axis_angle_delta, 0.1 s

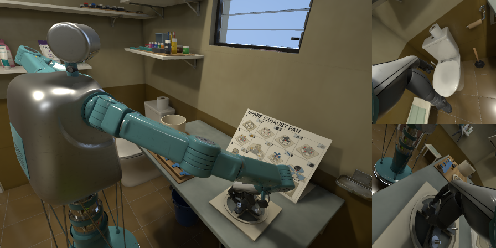R 352 -587 46, 0 0 -100, 14 99 0, 7, tips 18 31 107, 18 61 108, 6 45 63. L 366 446 157, 0 0 -100, -91 -42 0, 96, tips 15 12 123, 21 -106 124, 4 -106 125. Base. Camera -194 -767 627, 69 59 -42, 66 -75 4

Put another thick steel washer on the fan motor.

right position: 0.1 0.0 -0.4; gripper: 0.0; thumb: 0.0 0.4 -0.2; index: 0.1 -0.6 -0.2; middle: 0.0 0.0 0.0
